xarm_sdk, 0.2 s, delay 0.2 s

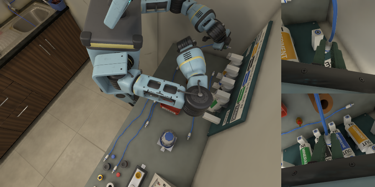R 438 -95 241, 49 -4 -87, 52 81 25, 13. L 643 54 238, 62 19 -76, 45 72 53, 13. Base. Camera 162 -586 935, -9 44 -89, 99 -2 -12
right.set_servo_cartesian([437.9, -94.7, 241.1, 163.8, 24.6, 140.5])
right.set_gripper_position(101)
left.set_servo_cartesian([642.8, 54.1, 238.0, 145.0, 21.2, 133.9])
left.set_gripper_position(101)
base.move(0.0, 0.0, 0.0)

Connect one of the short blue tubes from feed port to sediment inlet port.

right.set_servo_cartesian([438.5, -94.5, 237.1, 163.8, 24.5, 140.5])
right.set_gripper_position(2)
left.set_servo_cartesian([643.1, 53.8, 233.4, 145.0, 21.1, 134.0])
left.set_gripper_position(4)
base.move(0.2, 0.0, 0.0)
